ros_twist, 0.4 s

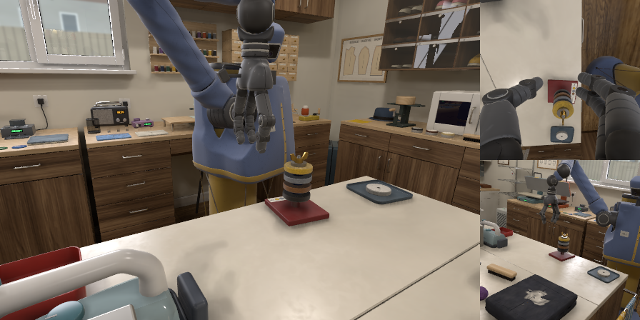R 519 -549 1102, 0 0 -100, -92 40 0, 63, tips 0 -43 177, 15 42 178, -15 42 178. Base. Camera 951 -1012 1242, -69 67 -29, 69 72 1

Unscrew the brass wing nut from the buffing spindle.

twist: {linear: {x: 0.001, y: 0.003, z: 0.001}, angular: {x: 0.00, y: 0.00, z: 0.00}}
gripper: {position: 0.063}
thumb: {thumb_x: 0.000, thumb_y: 0.000, thumb_z: 0.000}
index: {index_x: 0.000, index_y: 0.000, index_z: 0.000}
middle: {middle_x: 0.000, middle_y: 0.000, middle_z: 0.000}
cmd_vel: {linear: {x: 0.035, y: 0.142}, angular: {z: -0.004}}
